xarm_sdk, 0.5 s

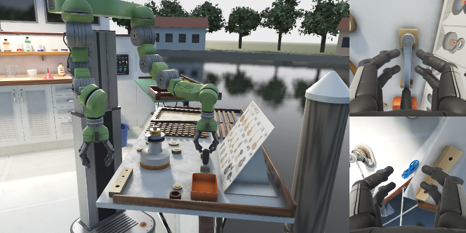R 433 -362 85, 0 0 -100, 49 87 0, 53, tips 18 -34 147, 18 34 147, -18 34 146, -18 -34 147. L 619 90 59, 0 0 -100, 81 59 0, 29, tips 19 23 146, 18 -22 146, -18 -23 146, -18 23 146. Base. Camera 1275 -889 549, -63 73 -28, 75 66 2
right.set_servo_cartesian([433.3, -362.4, 85.1, 179.9, -0.1, 150.7])
right.set_gripper_position(354)
right.move_thumb(18.2, -34.2, 146.9)
right.move_index(18.4, 34.4, 146.7)
right.move_middle(-18.4, 33.9, 146.4)
right.move_ring(-18.4, -34.1, 146.8)
left.set_servo_cartesian([619.2, 90.1, 58.5, 179.9, -0.2, 125.8])
left.set_gripper_position(193)
left.move_thumb(18.6, 22.5, 146.0)
left.move_index(18.4, -22.1, 145.9)
left.move_middle(-18.4, -22.5, 146.1)
left.move_ring(-18.4, 22.6, 146.0)
base.move(0.0, 0.0, 0.0)

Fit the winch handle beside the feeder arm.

right.set_servo_cartesian([433.4, -362.4, 85.1, 179.9, -0.1, 150.7])
right.set_gripper_position(357)
right.move_thumb(18.2, -34.4, 147.1)
right.move_index(18.4, 34.5, 146.6)
right.move_middle(-18.4, 33.8, 146.3)
right.move_ring(-18.4, -34.7, 146.1)
left.set_servo_cartesian([618.9, 89.0, 34.4, 180.2, 0.3, 125.4])
left.set_gripper_position(190)
left.move_thumb(18.6, 21.6, 147.0)
left.move_index(18.4, -22.4, 146.6)
left.move_middle(-18.4, -21.7, 146.8)
left.move_ring(-18.4, 21.8, 146.7)
base.move(-0.1, 0.0, 0.0)
